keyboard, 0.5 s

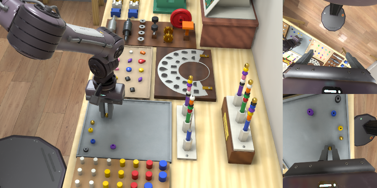R -92 897 844, 0 100 1, -99 0 16, 12. L -277 509 1105, 0 100 0, -42 0 91, 110. Base. Camera 922, 1 69 72, 100 -2 0

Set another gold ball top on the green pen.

R> d52 r65 s10 q14 x6
